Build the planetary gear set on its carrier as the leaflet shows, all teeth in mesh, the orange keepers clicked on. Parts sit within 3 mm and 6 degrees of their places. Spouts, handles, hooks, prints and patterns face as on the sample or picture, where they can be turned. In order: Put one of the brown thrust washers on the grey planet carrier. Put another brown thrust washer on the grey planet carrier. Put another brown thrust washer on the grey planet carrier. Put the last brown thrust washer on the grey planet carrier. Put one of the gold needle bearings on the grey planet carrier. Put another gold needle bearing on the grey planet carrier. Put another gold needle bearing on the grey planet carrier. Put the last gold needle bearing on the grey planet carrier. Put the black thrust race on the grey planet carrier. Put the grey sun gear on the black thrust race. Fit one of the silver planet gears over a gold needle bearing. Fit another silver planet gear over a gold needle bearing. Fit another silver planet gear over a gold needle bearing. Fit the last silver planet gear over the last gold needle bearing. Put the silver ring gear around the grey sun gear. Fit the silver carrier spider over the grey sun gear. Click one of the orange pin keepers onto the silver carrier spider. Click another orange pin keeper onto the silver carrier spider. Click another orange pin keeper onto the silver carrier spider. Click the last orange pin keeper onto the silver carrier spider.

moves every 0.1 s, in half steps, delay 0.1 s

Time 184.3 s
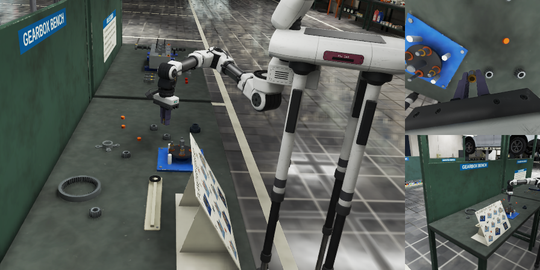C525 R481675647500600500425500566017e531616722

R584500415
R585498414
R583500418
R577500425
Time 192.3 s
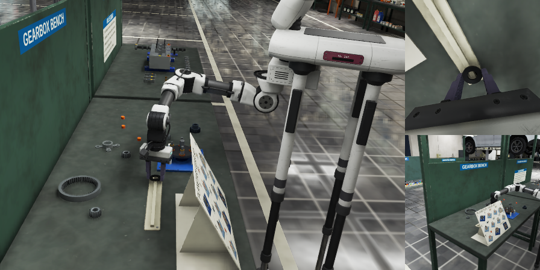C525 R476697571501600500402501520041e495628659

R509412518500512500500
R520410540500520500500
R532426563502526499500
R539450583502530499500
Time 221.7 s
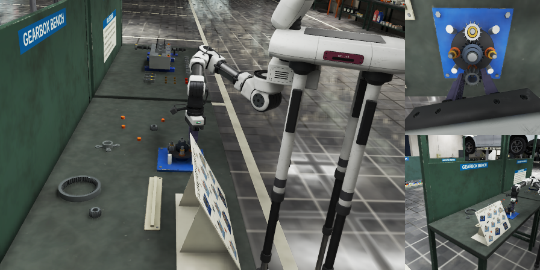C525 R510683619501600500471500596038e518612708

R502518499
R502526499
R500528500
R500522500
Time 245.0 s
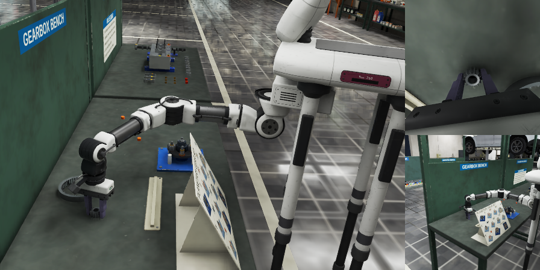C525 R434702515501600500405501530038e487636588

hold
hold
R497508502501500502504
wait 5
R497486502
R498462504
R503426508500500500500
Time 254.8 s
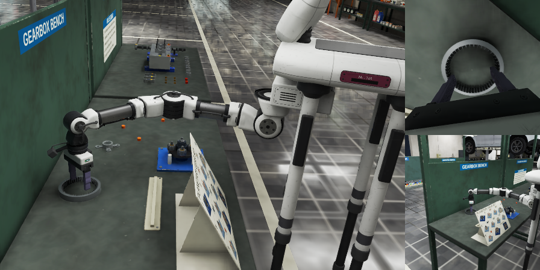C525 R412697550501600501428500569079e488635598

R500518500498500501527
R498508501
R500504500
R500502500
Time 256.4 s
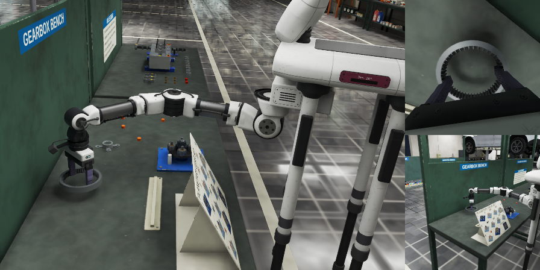C525 R413690551501600500428500569096e488631601

R574434559
R585454567500498500500
R590472570e554482612
R594482572
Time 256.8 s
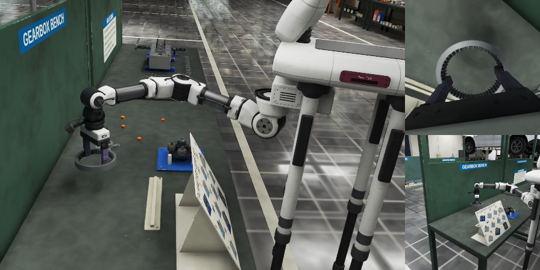C525 R426676561500600501427500569096e495622619

R594488572
R594492572499498498500
R594494572
R594496572
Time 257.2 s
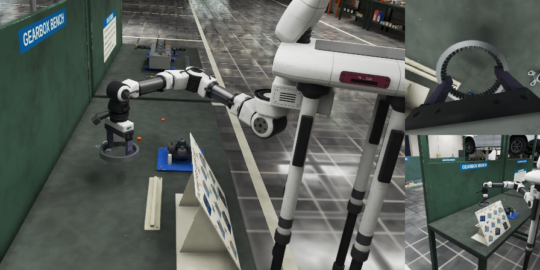C525 R445675576500600501427500568096e508620640

R594494572
R594494572
R592494573498498501500
R592496573
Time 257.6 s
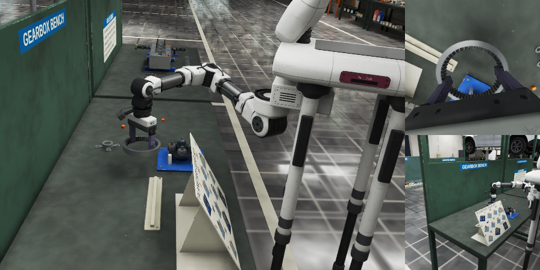C525 R463675590501600500426500568096e525619656

R594496572
R594494572
R594496572499498498500
R591498572e618520537
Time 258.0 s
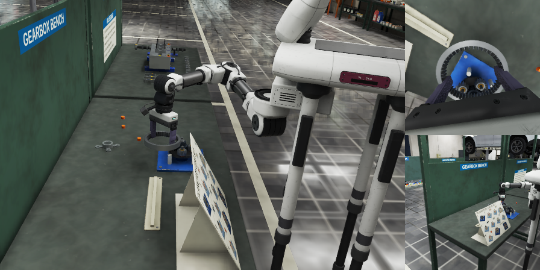C525 R482675604500600500426500567096e546619668

R577508560
R559516546
R534524525
R513522510
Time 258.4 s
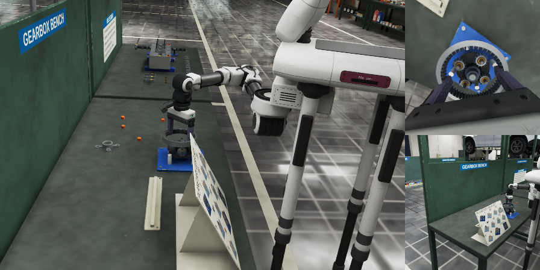C525 R497677616500600500425501566096e567623674

R500516500
R499508498
hold
hold
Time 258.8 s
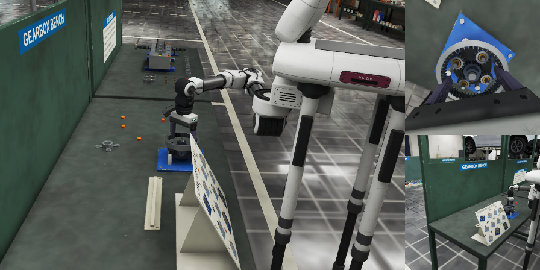C525 R499681618501600499425501566096e569626674

hold
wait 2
R503500500
R503504500
R503510500502500499500
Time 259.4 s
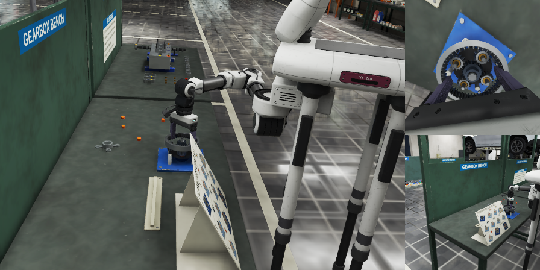C525 R499682618501600499425501566096e569626674

R500514500
R500522500
R500526500501500502500
R502522499
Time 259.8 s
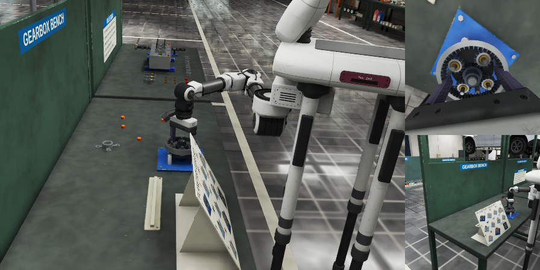C525 R499687618501600500425501566096e569627675

R502512499
hold
R500506500
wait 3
R500502500
R500500500500500500496
hold
hold
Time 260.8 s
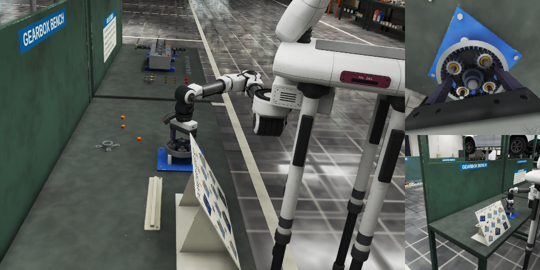C525 R499689618501600501425500566096e568629675

hold
hold
hold
R500496500
R500478500
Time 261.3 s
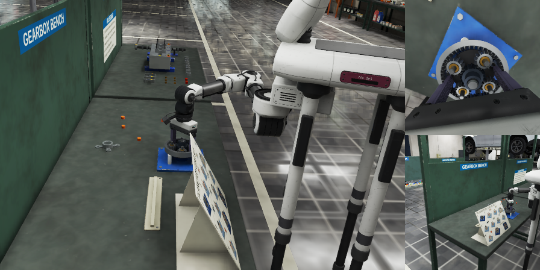C525 R499689618501600501425500566092e569629675

R496454501
R476434508
R451432514
R418456521
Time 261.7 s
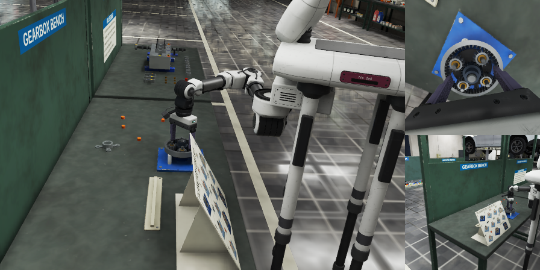C525 R497681618501600501425500566092e568625674

R396480528500500500466
R384496532
R382500533500500500500
R384502532
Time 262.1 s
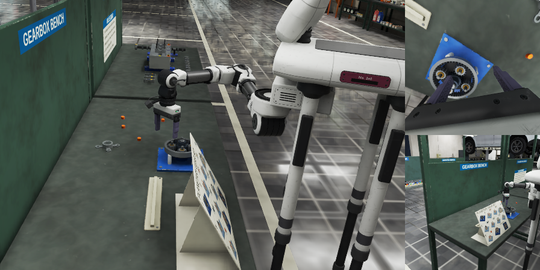C525 R479675623501600500425500566092e555622671

R382504533
R382504533
R382504533
R382506533
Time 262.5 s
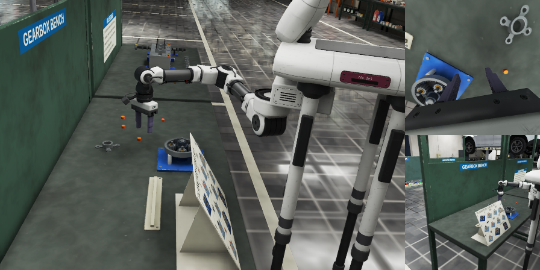C525 R455675630501600500425501566058e537623665

R382510533
R384520532
R390532530
R409550525
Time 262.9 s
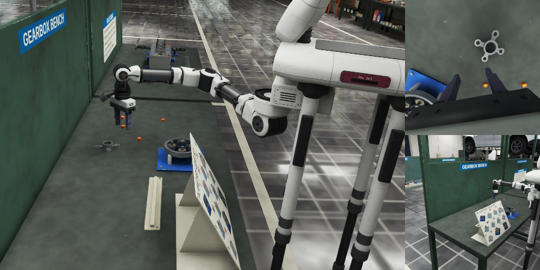C525 R432676636501600499425501566058e520625654

R433560520
R464556512503500500500
R485542506
R497526502
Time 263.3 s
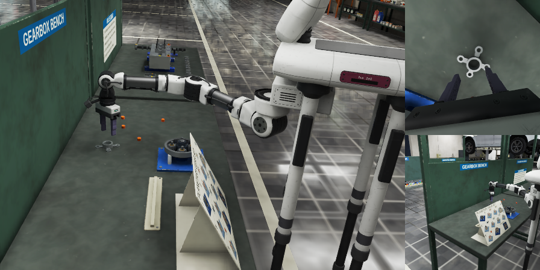C525 R418686640501600500425501566058e507631642

R501516502
hold
hold
hold
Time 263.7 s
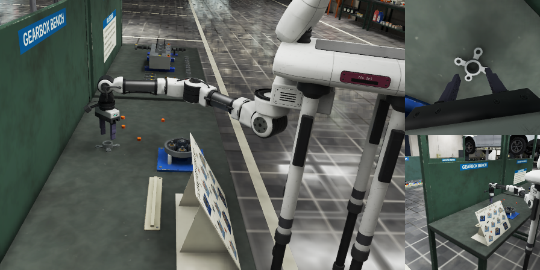C525 R418690640501600500425501566058e507633643

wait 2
R497520500
R497540500
R497552500
R498544501
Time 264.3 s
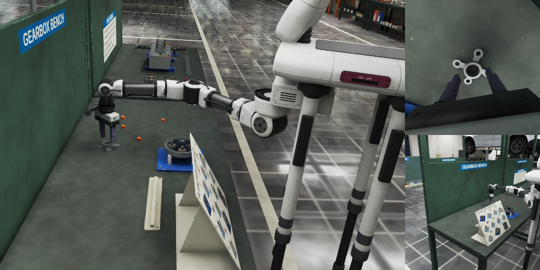C525 R417695640501600500425500566058e507635642

R500530500
R500518500
hold
hold
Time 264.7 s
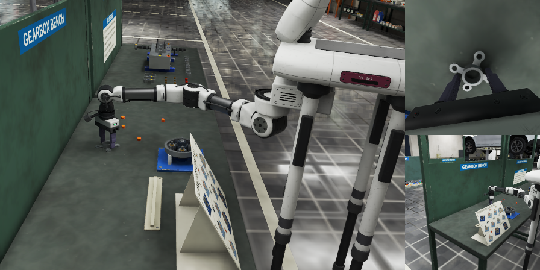C525 R417701640501600500425500566058e507638642

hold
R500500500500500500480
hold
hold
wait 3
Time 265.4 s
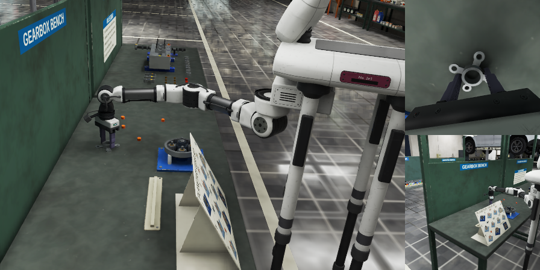C525 R417701640501600500425500566045e507638642

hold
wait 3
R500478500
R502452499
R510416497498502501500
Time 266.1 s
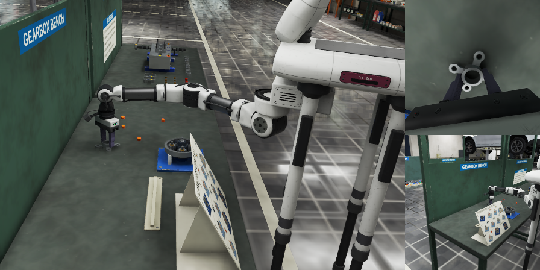C525 R417698640501600500425500566045e507638642

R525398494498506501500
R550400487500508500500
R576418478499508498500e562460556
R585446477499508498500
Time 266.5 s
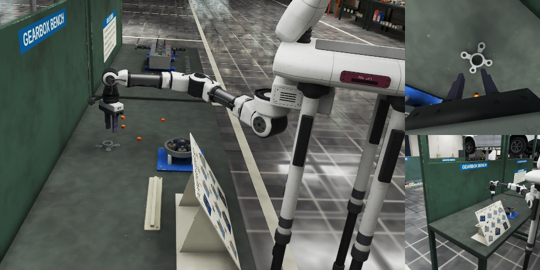C525 R424680638500600500428500569038e512628647

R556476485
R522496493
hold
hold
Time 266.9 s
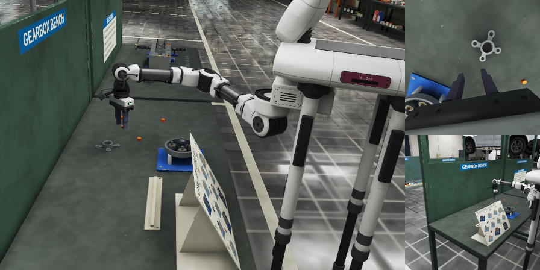C525 R433675635501600500430501571038e521625655

hold
R481500504500500500520
R458502511500498500500
R432516516500494500500
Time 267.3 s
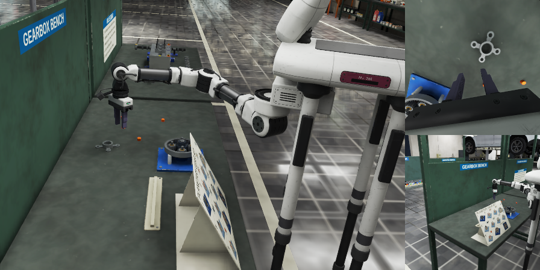C525 R431675636501600500430501571038e520625654

R422534519500492500500
R438556514500492500500
R464566509503494500500
R486558505503496500500
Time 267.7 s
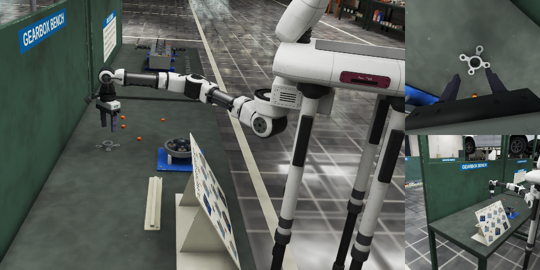C525 R418682639501600499426502568058e508629643

R494538502
R498522501
R500512500
hold
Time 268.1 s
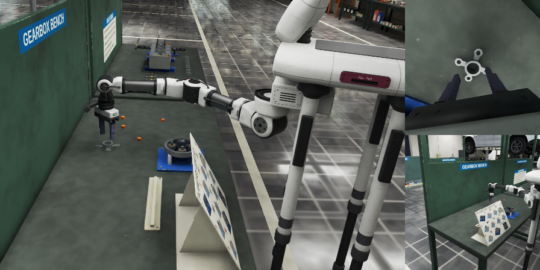C525 R417690639501600500425501567058e507633642

R500502500
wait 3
R501520502
R500540503
R500552503
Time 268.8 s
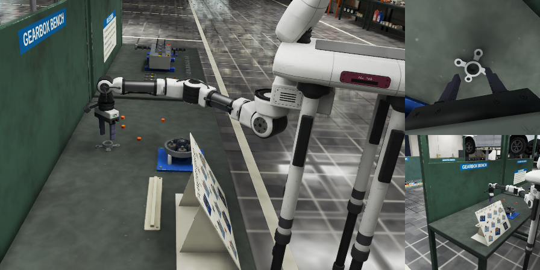C525 R417691639501600500425501567058e507634642

R498544501498498501500
R500528500
R501516502
R500506500
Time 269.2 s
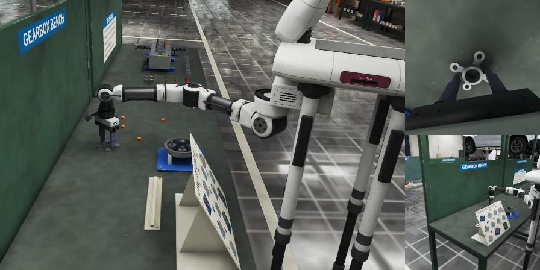C525 R417700640501600499425501566058e507639642

hold
R500500500
R501500502500500500480
hold
R500500500
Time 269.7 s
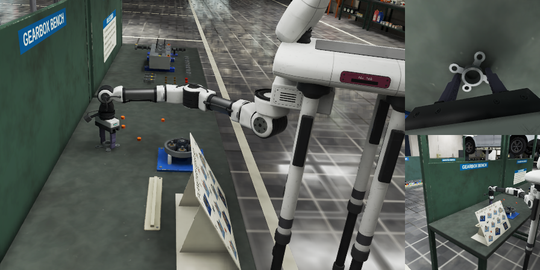C525 R417701640501600500425501566058e507639643

hold
hold
hold
hold
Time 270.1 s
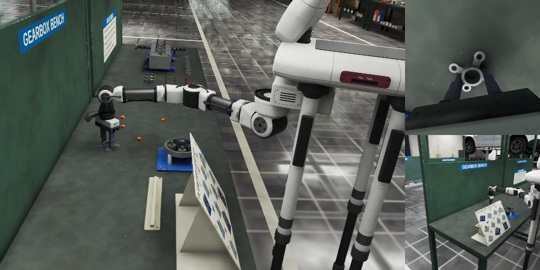C525 R417701640501600500425501566045e507639643

hold
R500482500
R502458499
R506426498500502500500
R516406495500504500500
R537402490500506500500
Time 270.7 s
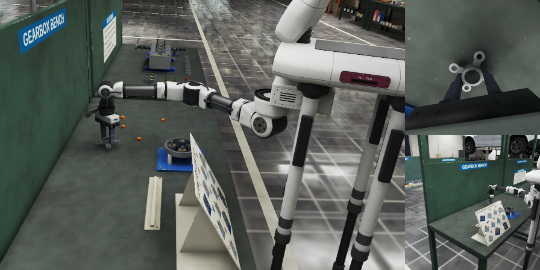C525 R418694640501600500425501566045e508635643

R562414483500506500500
R583434478500508500500
R598454474499508498500
R604472472499508498500
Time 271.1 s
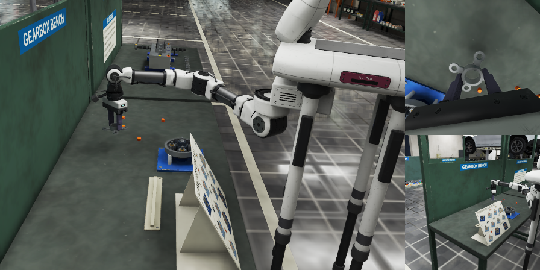C525 R428677637500600500428500570045e517626652

R608486471499508498500
R609492469497508500500
R609498469497508500500
R609500469499506498500
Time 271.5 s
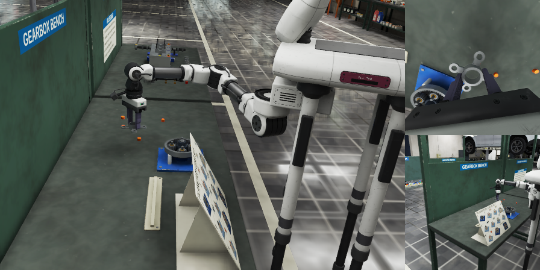C525 R450673631500600500432500573045e534622663

R610500470499506498500e577500533
R610500470499508498500
R610500470499508498500
R609500469499508498500
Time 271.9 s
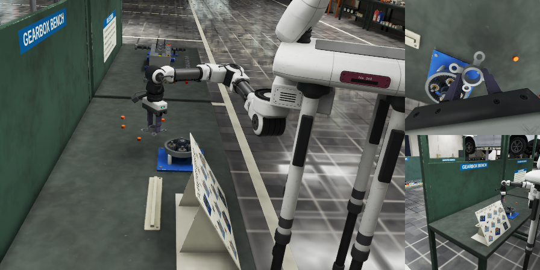C525 R471673625500600500436500577045e550621670

R607500470500508500500
R594502472
R578506477497504500500
R548512484
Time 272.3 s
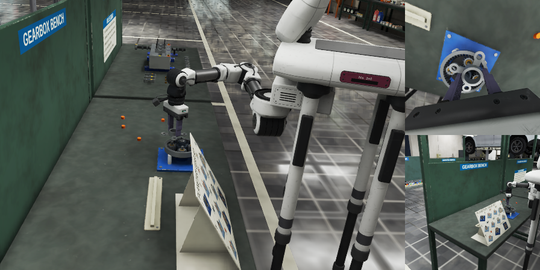C525 R492673620500600501440500580045e565620673

R524516492
R506514498
R500510500
R500504500
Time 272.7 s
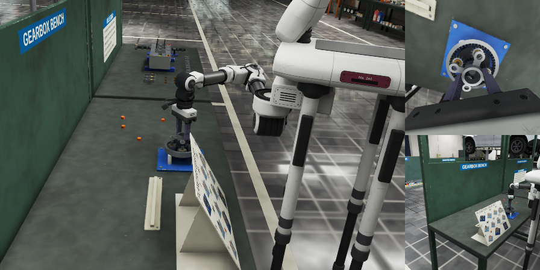C525 R499676618501600499440501580045e570621674

R500502500
hold
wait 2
R500502500
R500506500
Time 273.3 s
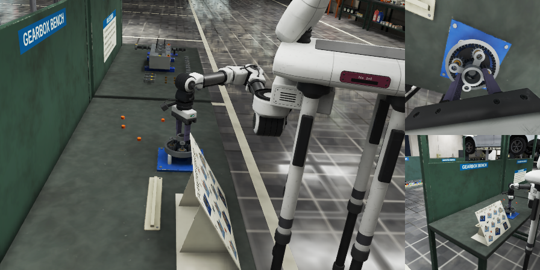C525 R499677618501600499440501580045e570622674

R500512500
R502516499
R502520499
R500522500
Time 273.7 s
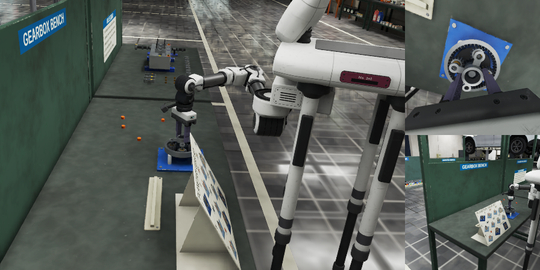C525 R499679618501600499440501580045e570623674

R500518500
R500512500
R500506500
hold
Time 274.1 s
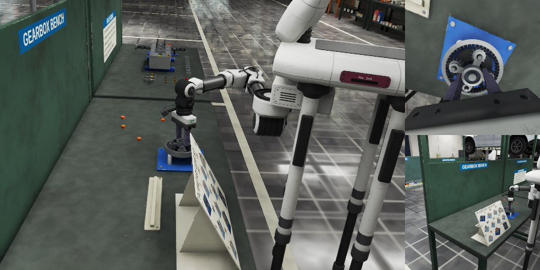C525 R499683618501600499440501580045e569625674

hold
R500502500500502500510
R500502500500502500506
hold
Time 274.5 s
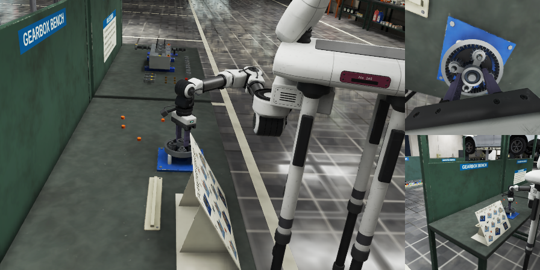C525 R499683618501600500441501581045e569624674

hold
hold
hold
hold
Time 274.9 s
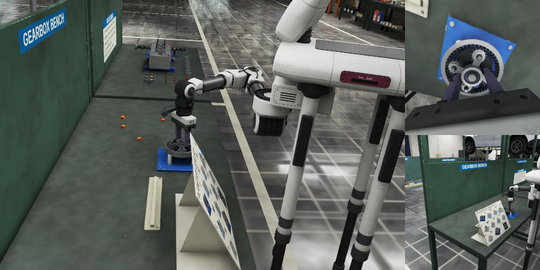C525 R499683618501600500441501581051e569624674

hold
R500490500
R500472500
R500458500
R500456500
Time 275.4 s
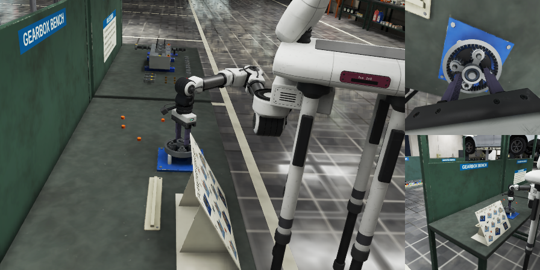C525 R499679618501600500441501581051e569623674

R500468500
R500484500
hold
hold
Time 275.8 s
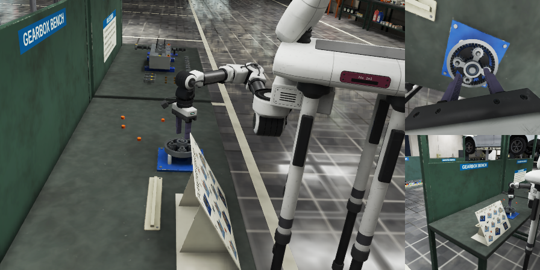C525 R499674618501600500441501581051e570620673

hold
B500499500
B501495500
B503489500
B504483500
B506477500
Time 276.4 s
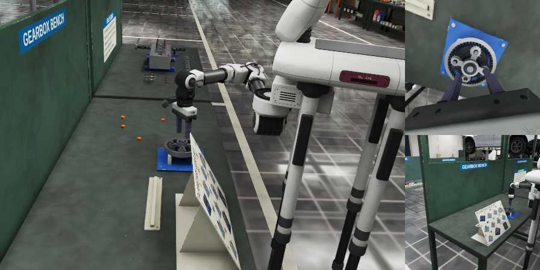C525 R499674620501600500441501581051e570620675

B507472500
B508467500
B509463501
B510460501
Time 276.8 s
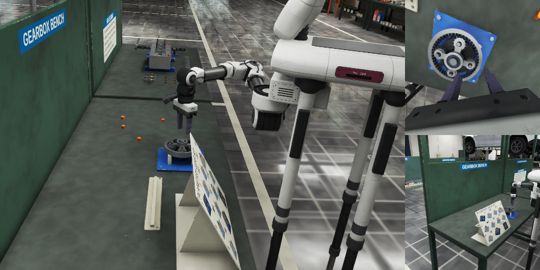C525 R500674632501600500441501581051e570620686

B510457500
B510455500
B511454500
B511454501
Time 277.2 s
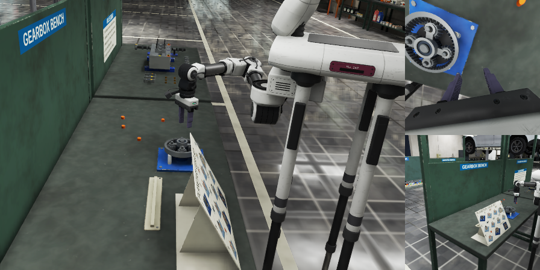C525 R501674650501600500441501581051e571620703

B511455500
B511456500
B510459500
B509461501
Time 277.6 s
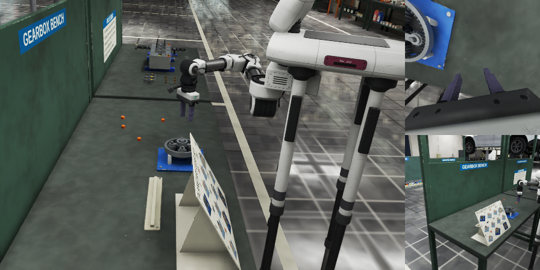C525 R502674668501600500441501581051e572620722

R500500500 B508465501
B508469500
B506475500
B505480500
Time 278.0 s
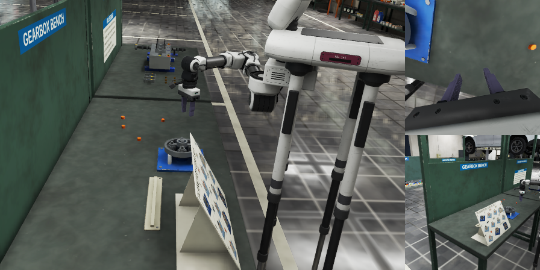C525 R502674682501600499441501581051e573620737

B503485500
B502491500
hold
hold
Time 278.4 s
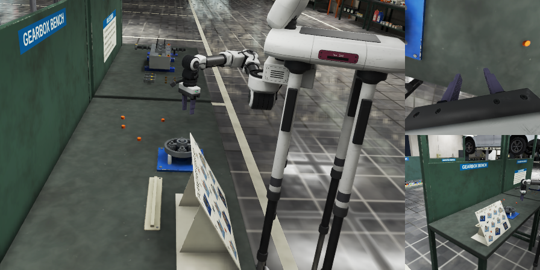C525 R503674688501600499441501581051e573620744

hold
hold
hold
R488500514500500500481
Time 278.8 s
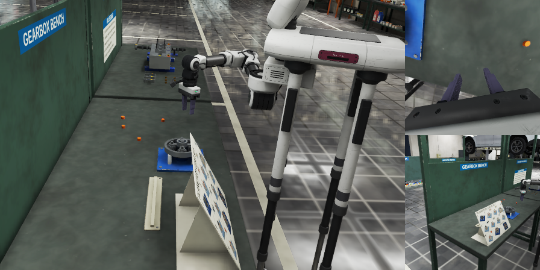C525 R503674688501600500441501581051e573620743

R474500529500504500500
R455500553500512500500
R441500568500522500500
R431500578500528500500
